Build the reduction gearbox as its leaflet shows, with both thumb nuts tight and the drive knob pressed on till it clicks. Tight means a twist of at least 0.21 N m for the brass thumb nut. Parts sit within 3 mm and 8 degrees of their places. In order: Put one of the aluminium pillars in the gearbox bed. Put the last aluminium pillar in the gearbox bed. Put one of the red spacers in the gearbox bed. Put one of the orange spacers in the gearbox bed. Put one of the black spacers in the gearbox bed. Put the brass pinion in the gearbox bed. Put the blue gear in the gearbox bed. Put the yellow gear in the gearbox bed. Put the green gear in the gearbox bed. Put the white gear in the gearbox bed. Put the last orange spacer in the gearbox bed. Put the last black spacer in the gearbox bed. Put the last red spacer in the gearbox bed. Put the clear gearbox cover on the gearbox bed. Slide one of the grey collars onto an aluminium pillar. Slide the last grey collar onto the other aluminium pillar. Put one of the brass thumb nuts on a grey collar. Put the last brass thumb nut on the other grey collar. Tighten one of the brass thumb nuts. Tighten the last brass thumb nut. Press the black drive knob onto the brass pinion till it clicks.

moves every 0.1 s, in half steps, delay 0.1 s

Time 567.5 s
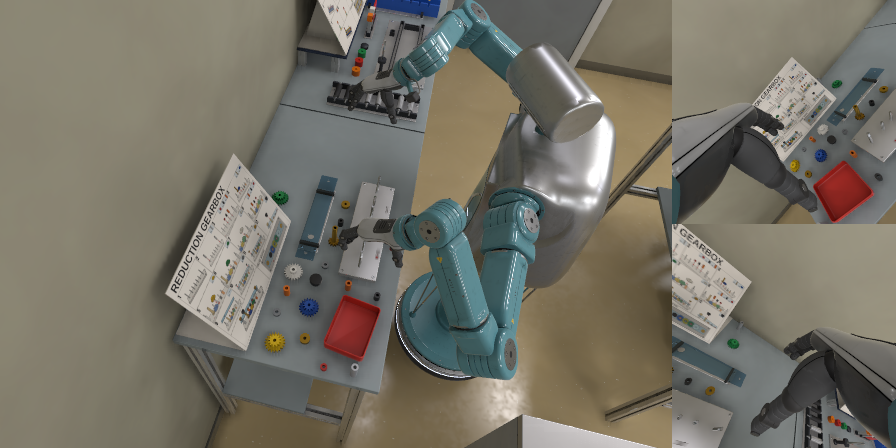C555 R534702477500600500408500540096t515488623i521606624m504606625e594669528 L530704373500600500591500460096t515512623i521394624m504394625e582706321

hold
R500502500
Re500496500 L500502500e505496497
Re501492502 Le512492495
Re501488502 Le516486494
R500502500e501486502 L500502500e521482494
Re501482502 Le523478492
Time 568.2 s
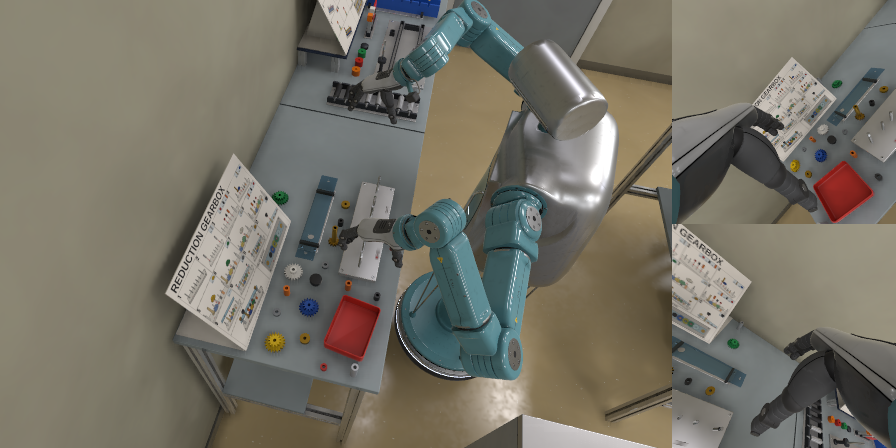C555 R534702477500600500409500540096t515488623i521606624m504606625e594667528 L530704373500600500592500460096t515512623i521394624m504394625e584704320

Re503480503 Le525476493
Re503480503 Le525476493
Re501482502 Le523476492
Re501480502 Le523474494
Re501478502 L500500500e525470493
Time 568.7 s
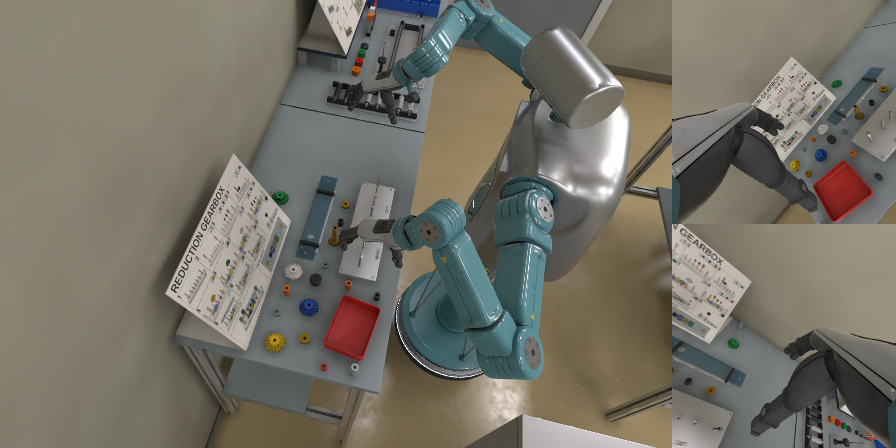C555 R534702477500600500408500540096t515488623i521606624m504606625e595662529 L530704373500600500592500460096t515512623i521394624m504394625e590698319

Re501476502 Le525468493
R502500501e502480501 Le521472494
Re502486501 L500500500e516480496
Re500490500 L500498500e509488498
R498496499 Le507492498
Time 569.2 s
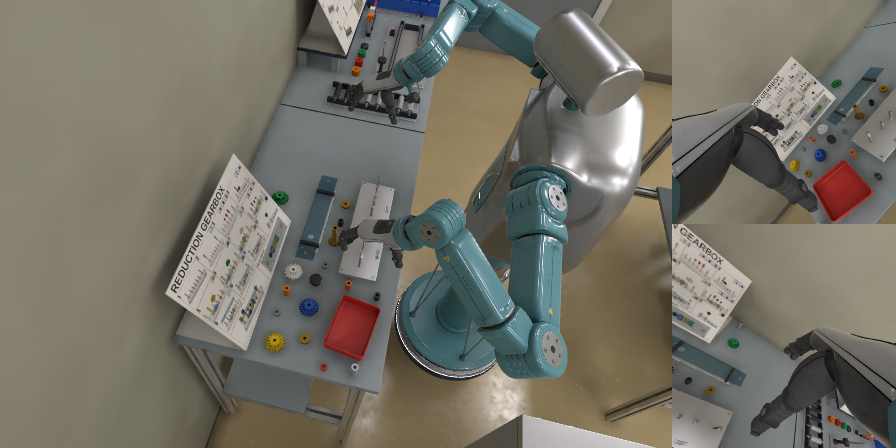C555 R534702477500600500408500540096t515488623i521606624m504606625e595657529 L530704372500600500592500460096t515512623i521394624m504394625e596691317

hold
R500500500
hold
hold
hold
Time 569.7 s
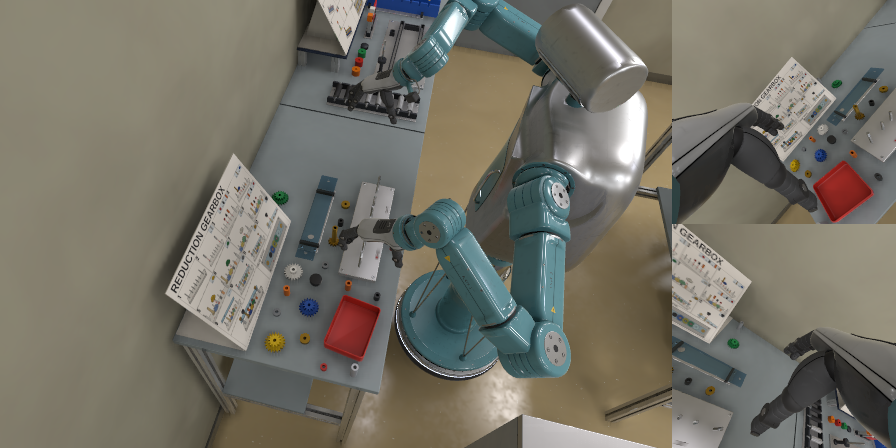C555 R533702477500600500408500540096t515488623i521606624m504606625e595656529 L530704373500600500591500460096t515512623i521394624m504394625e596690317

hold
R501502498498500499500
R504506493493498496500
R510510486488496492500
R516514480480496490500e501510511
R523518473473494486500e504510516
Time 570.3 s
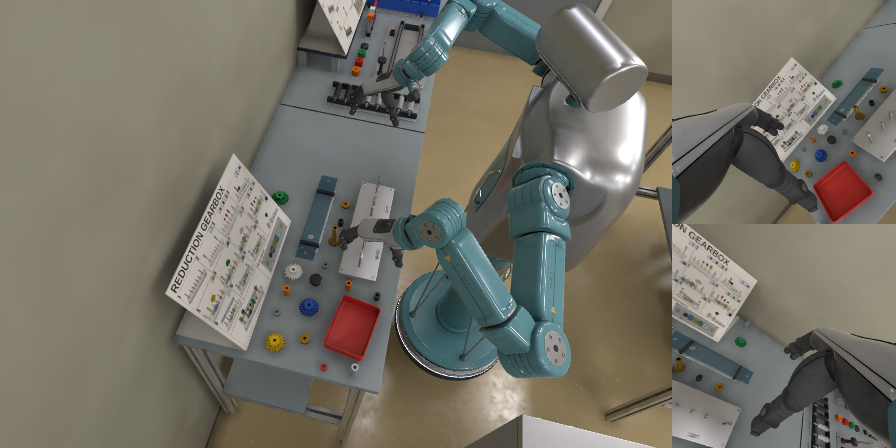C555 R535703475504600494408506538096t515488623i521606624m504606625e595658530 L530704373500600500592500460096t515512623i521394624m504394625e596690317

R529520465466494482500e504516520
R533518458460494480500e505524525
R537510453452494478500e507526527
R543502446445494473500e508532529
R548488445438496471500e511536534
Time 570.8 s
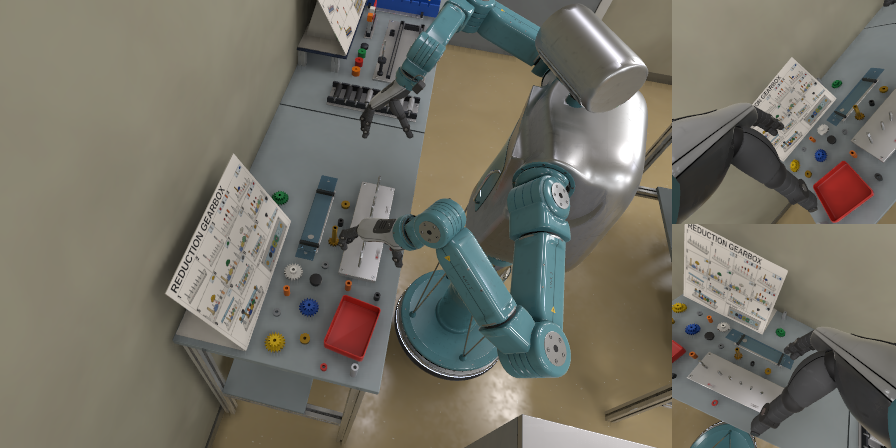C555 R544707462522589460410534526096t515488623i521606624m504606625e596662536 L530704373500600500591500460096t515512623i521394624m504394625e596690317

R548472445432500469500e513540535
R544456449426504468500e518542539
R538438455420508466500e523546542
R530418469417512463500e525548541
R516404488414516460500e528552540
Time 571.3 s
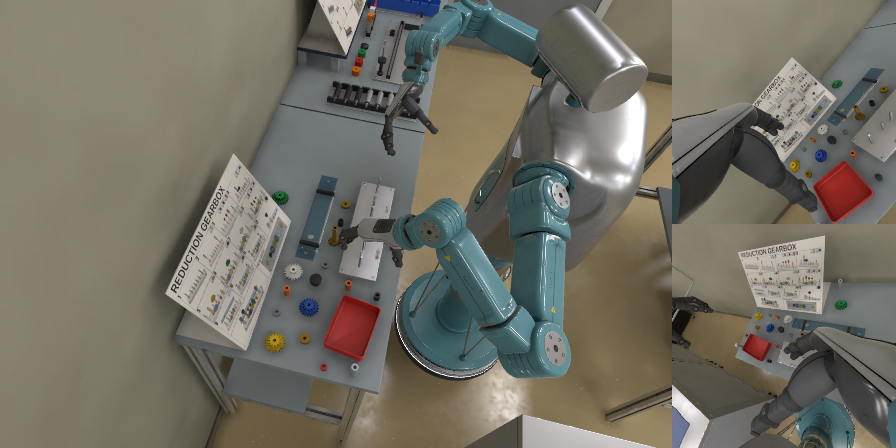C555 R556694447539537416424565494096t515488623i521606624m504606625e601673545 L530703373500600500591500460096t515512623i521394624m504394625e596689317

R499392510412522459500e534552541
R481390536411530455500e538554540
R465394563410536450500e544554540
R446406590412540447500e547554537
R432428616415542443500e549552533
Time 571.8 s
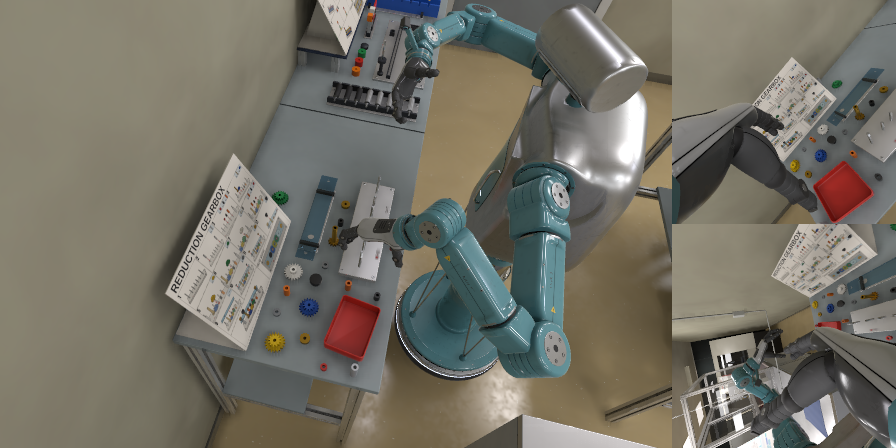C555 R552663455512453413445570454096t515488623i521606624m504606625e610685556 L530703373500600500591500460096t515512623i521394624m504394625e596690317

R424454636418546438500e553550532
R420486650422548433500e554544529
R425518655427548430500
R432550651432546426500
R446578640437542423500e547526518
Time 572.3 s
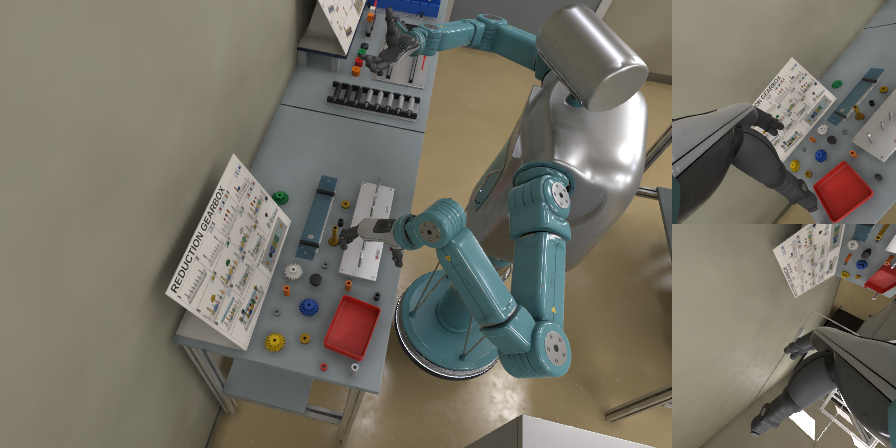C555 R530657495445422471458556429096t515488623i521606624m504606625e623697564 L530703373500600500591500460096t515512623i521394624m504394625e596689317

R461600624442538420500e540526512
R481620601445534417500e535524508
R501630582448528416500e531516509
R521636563450524414500e529512509
R542638548449522412500e527510506
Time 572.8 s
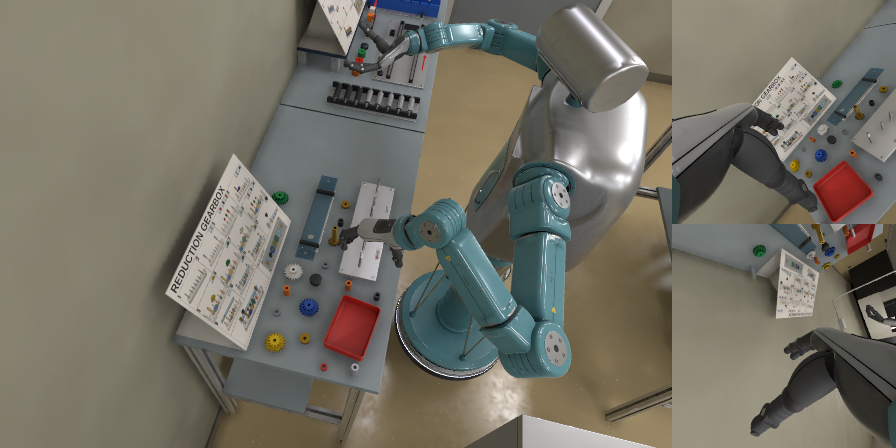C555 R523689525405481523471543414096t515488623i521606624m504606625e634702568 L530704372500600500592500460096t515512623i521394624m504394625e596689317

R562636537443524410500e527508506
R581630537436532408500e531504509
R587610538430542412500
R578582540435550424500
R563556540443552439500 L500500500
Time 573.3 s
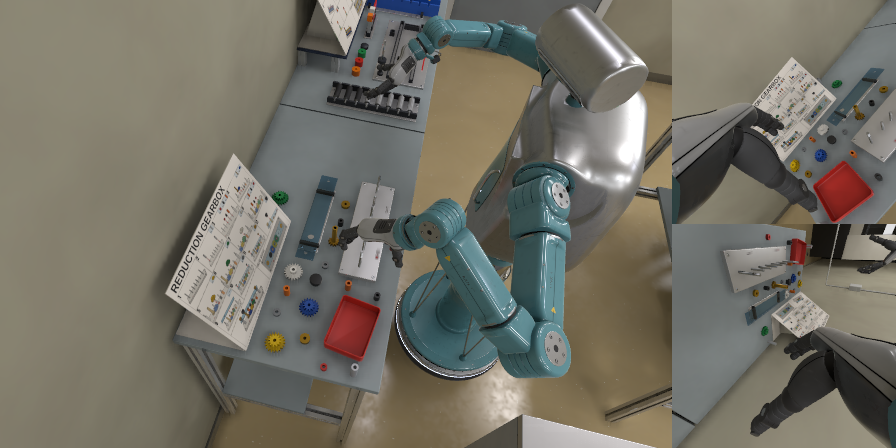C555 R542725536434568532467512406096t515488623i521606624m504606625e643704570 L530704373500600500591500460096t515512623i521394624m504394625e596690317

R549540538452552452500
R540528533458550460500
R533520531464548466500
R527516527471544471500
R524514524474538476500
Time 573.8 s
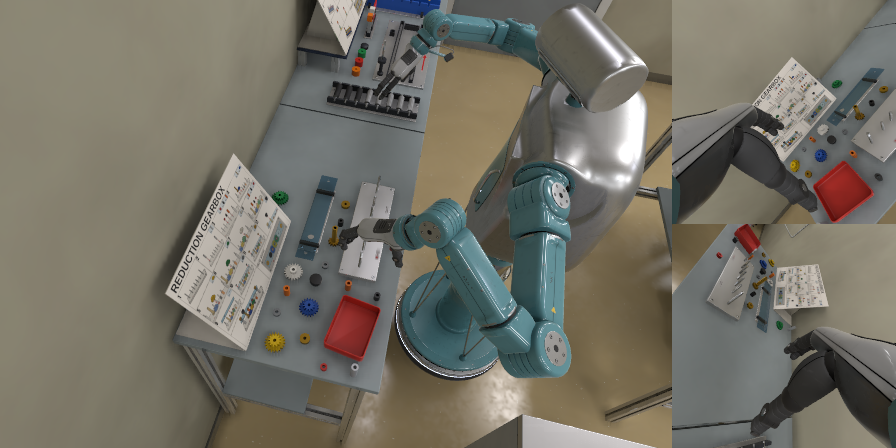C555 R556735544478596517430497429096t515488623i521606624m504606625e649703571 L530704373500600500591500460096t515512623i521394624m504394625e596690317

R519510520477534481500
R516506517482530484500
R512504514486524485500
R509504511489518488500
R506504508492514493500
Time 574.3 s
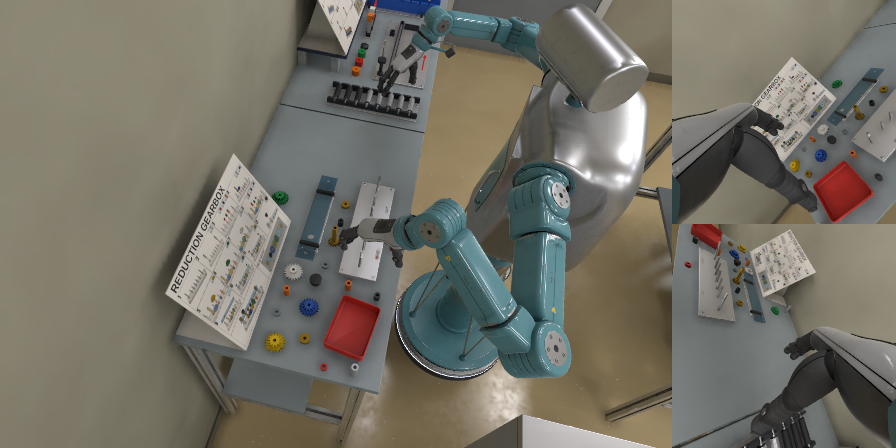C555 R562737548498600503413499451096t515488623i521606624m504606625e651703572 L530704373500600500592500460096t515512623i521394624m504394625e597690317

R503502505495508496500
hold
hold
R500500500
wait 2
B502505502
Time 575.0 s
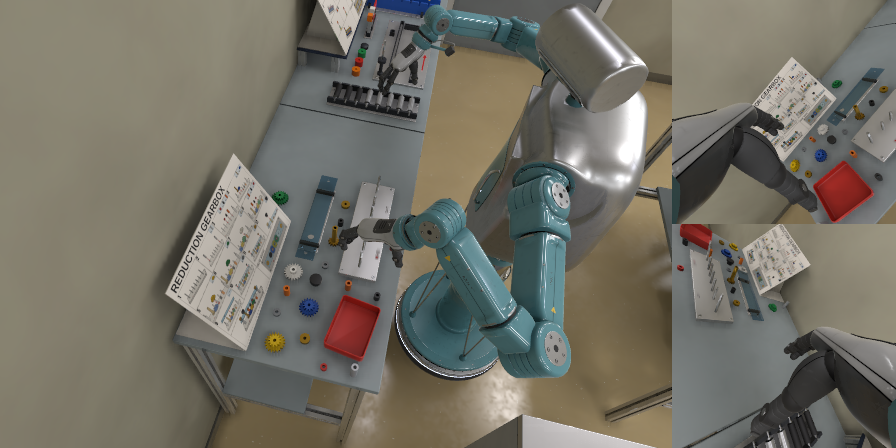C555 R562737549500600500410500455096t515488623i521606624m504606625e652702572 L530704373500600500592500460096t515512623i521394624m504394625e596690317

B505514505
B508525509
B511535512
B514544515
B516551518
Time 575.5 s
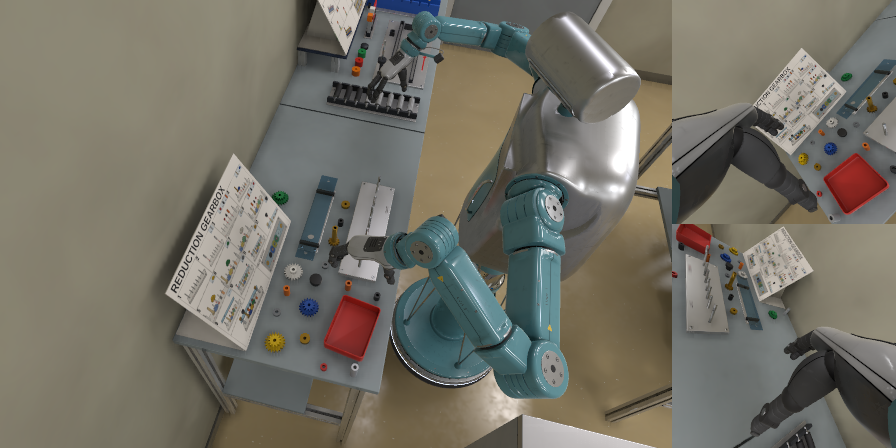C555 R551737537500600499412500453096t515488623i521606624m504606625e642702565 L524703360500600500593500462096t515512623i521394624m504394625e593690308

B517557520
B518561521
B519563522
B519562522
B519560521
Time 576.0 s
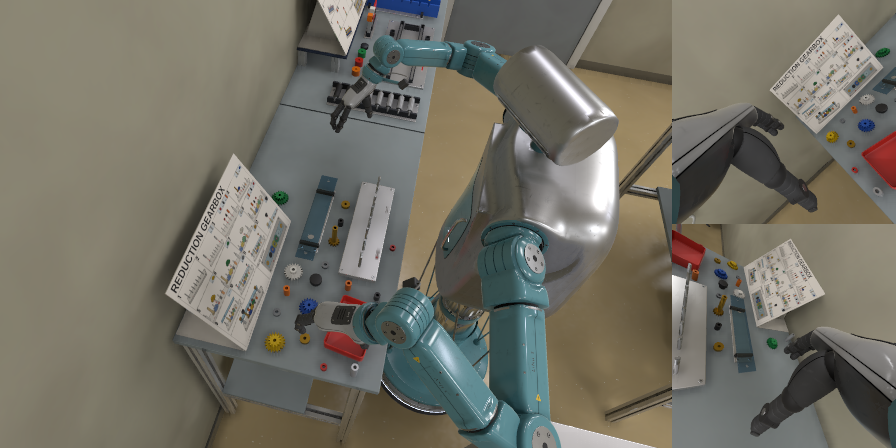C555 R522737502500600500416500446096t515488623i521606624m504606625e612702538 L509704323500600500595500470096t515512623i521394624m504394625e582690279

B518556520
B516551518
B513544516
B511535513
B508525509
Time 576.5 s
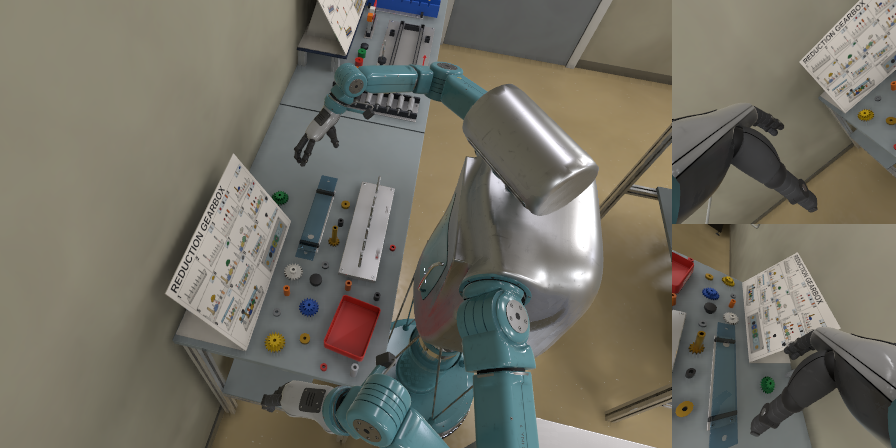C555 R498737470500600500420500440096t515488623i521606624m504606625e584702512 L498704291500600500597500477096t515512623i521394624m504394625e574690251

B505515505
hold
hold
hold
hold
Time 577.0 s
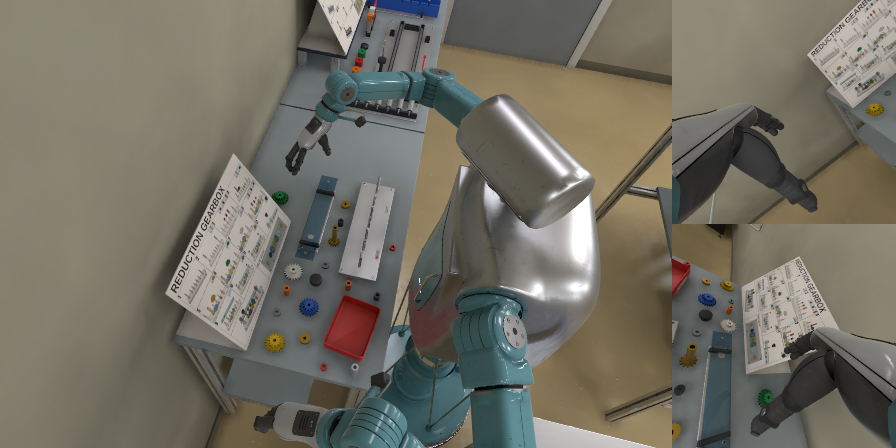C555 R495737465500600500421500439096t515488623i521606624m504606625e578702505 L497703286500600500598500478096t515512623i521394624m504394625e572690244

hold
hold
hold
hold
E488499
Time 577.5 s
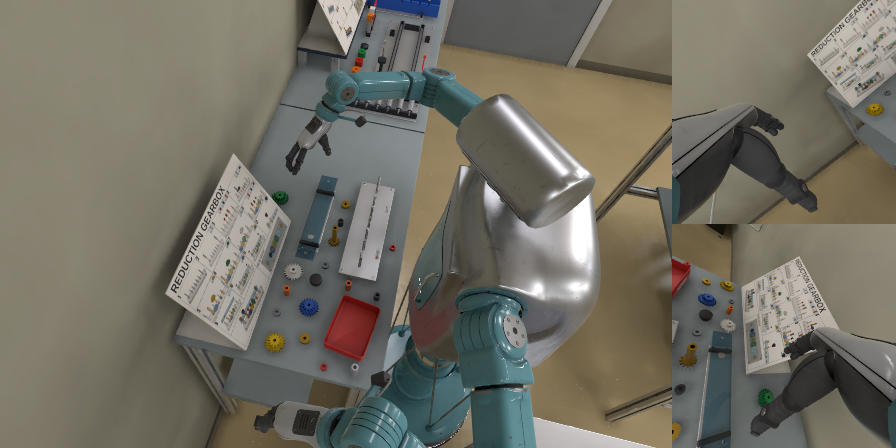C555 R495737465500600500421500439096t515488623i521606624m504606625e578702505 L496703286500600500598500478096t515512623i521394624m504394625e572690244

E461495
E427491
E399487
E384486
E389487
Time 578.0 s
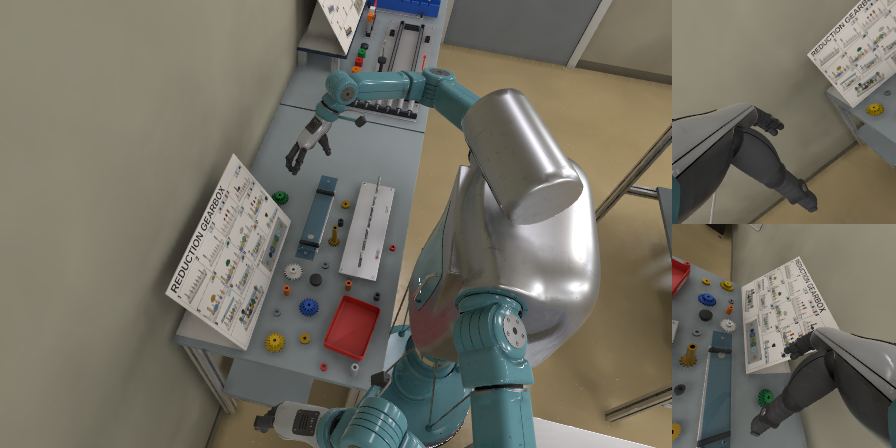C555 R494737465500600500421500439096t515488623i521606624m504606625e578702505 L496704286500600500598500478096t515512623i521394624m504394625e572690244

E412489
E446493
hold
hold
hold
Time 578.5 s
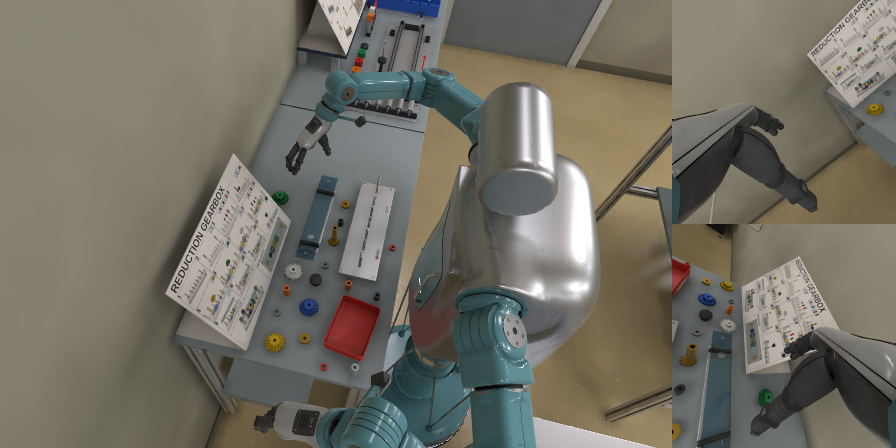C555 R494737465500600500421500439096t515488623i521606624m504606625e578702505 L496704286500600500598500478096t515512623i521394624m504394625e572690244

hold
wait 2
R486508501500508500500t500503501i500497501m500497500 L502512510500508500500t500497501i500503501m500503500
R470516505500516500500t500508501i500492501m500491500 L507524521500516500500t500492501i500508501m500509500e499518504
R454526506500524500500t500512501i500489501m500488500 L509538531500526500500t500489501i500511501m500512500e497532507
R442534507500530500500t500512500i500488500m500488500 L508546537500532500500t500489500i500512500m500512500
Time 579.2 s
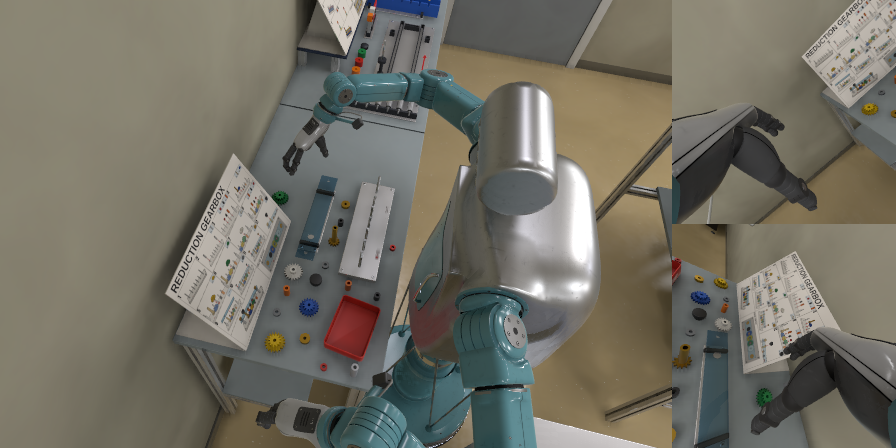C555 R492739465500600500417500444096t515491624i521602625m504603625e576703504 L497706288500600500596500473096t515509624i521398625m504397625e573691244

R436538506500534500500t500511500i500489500m500488500 L511550543500534500500t500489500i500511500m500512500
R434536508500536502500t500512500i500489500m500488500 L511550543500534500500t500488500i500511500m500512500e505518503
R434536508502536502500t500514500i500488500m500488500 L511550543502534500500t500487500i500512500m500512500e501522504
R434538508502536502500t500513500i500489500m500488500 L511548543502536500500t500488500i500511500m500512500
R434536506500536502500t500511500i500488500m500488500 L511548543500536500500t500489500i500512500m500512500
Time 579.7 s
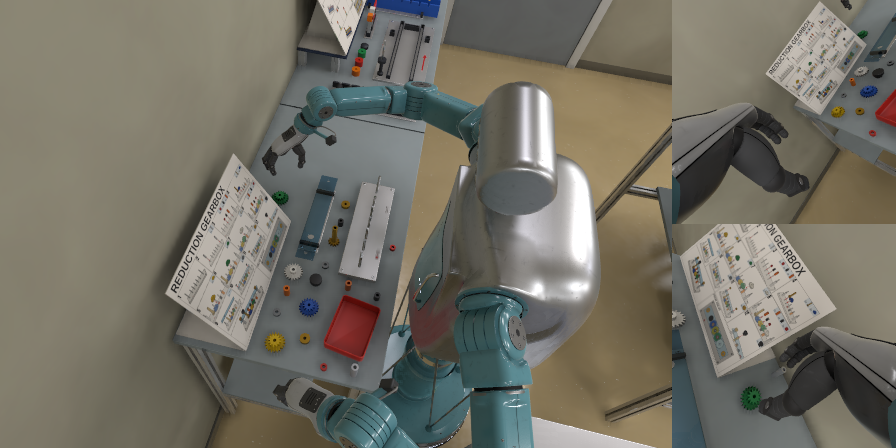C555 R475748467500600500404500471059t515510624i521584626m504584625e566709497 L500719298500600500583500445060t515491624i521416626m504416625e573697245

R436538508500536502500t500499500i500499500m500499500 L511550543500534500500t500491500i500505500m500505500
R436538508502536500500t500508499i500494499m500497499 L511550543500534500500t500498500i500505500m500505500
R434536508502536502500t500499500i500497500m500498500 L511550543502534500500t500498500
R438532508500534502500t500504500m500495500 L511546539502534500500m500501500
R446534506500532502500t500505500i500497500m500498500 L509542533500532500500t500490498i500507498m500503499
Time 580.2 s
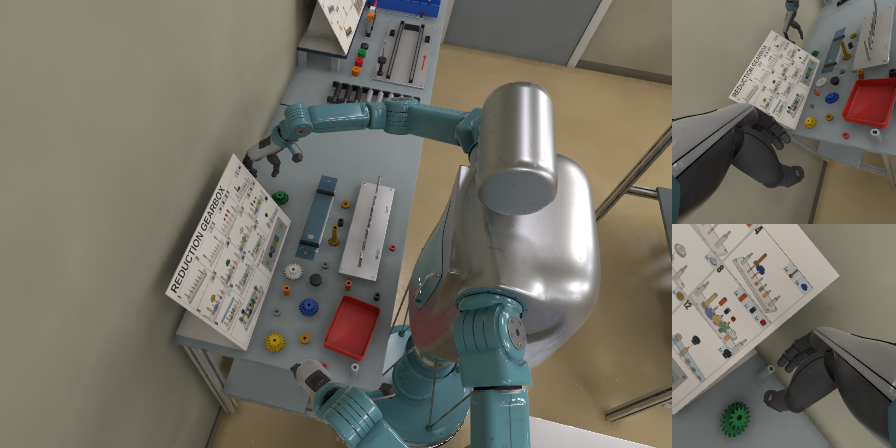C555 R458758469501600500400501503039t515520624i521573625m504575625e553712485 L503732310500600500562499421038t515481624i521427626m504427625e570696245

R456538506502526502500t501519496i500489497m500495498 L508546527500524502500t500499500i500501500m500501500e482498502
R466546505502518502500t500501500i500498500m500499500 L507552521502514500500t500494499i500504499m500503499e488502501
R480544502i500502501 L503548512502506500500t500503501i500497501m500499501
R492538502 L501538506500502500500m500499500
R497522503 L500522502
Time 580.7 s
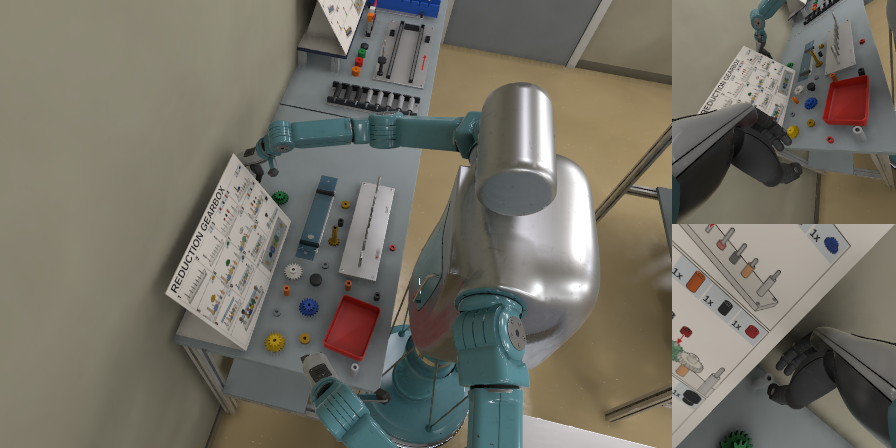C555 R448769471500600500402500522027t515526624i521568625m504569625e544714473 L505744316500600500546500411030t515475624i521431625m504430625e566694245

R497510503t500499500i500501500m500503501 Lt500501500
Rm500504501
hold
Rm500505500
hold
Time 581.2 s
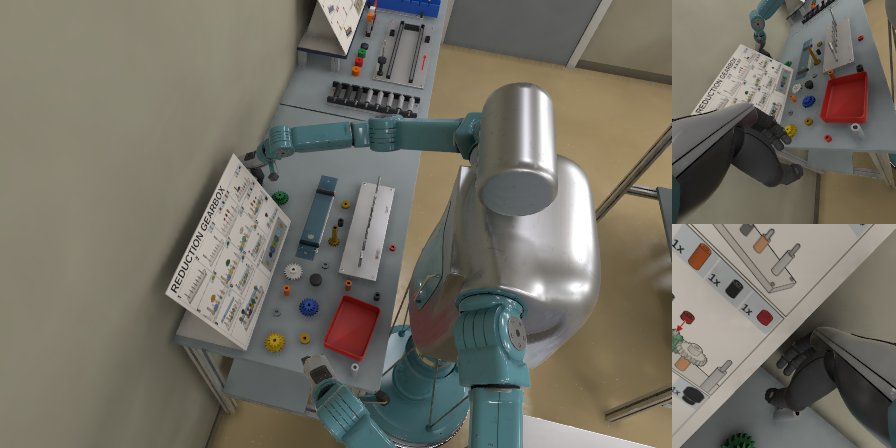C555 R448771471499600501403499522033t515522624i521571626m504569625e544715472 L505747316500600500546500411034t515478624i521429625m504428625e565694245

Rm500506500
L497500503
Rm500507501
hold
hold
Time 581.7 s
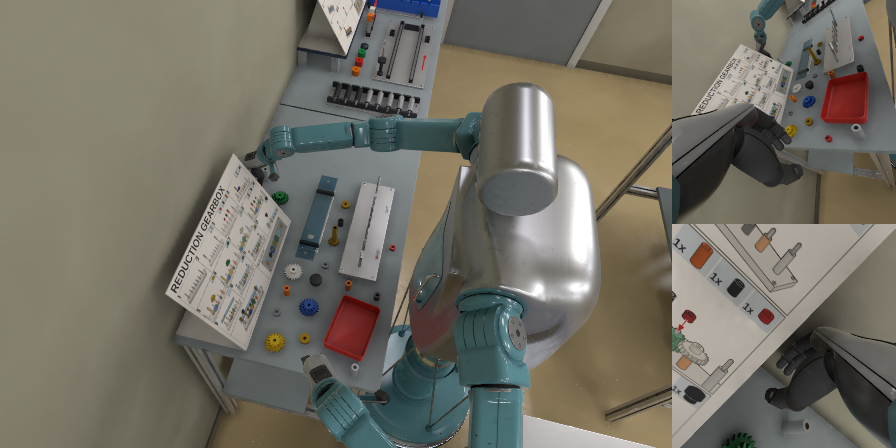C555 R448772471499600501403499522033t515522624i521571626m504570625e544715472 L505747317500600500546500411034t515478624i521429625m504428625e565694245

R504502520499504496500m500507500
R513502540499508496500
R529500574497516497500m499506500
R539498592497522497500m499504500
R536500580499520496500m499498500e527492537 L500500500
R526500554500512498500m500495500
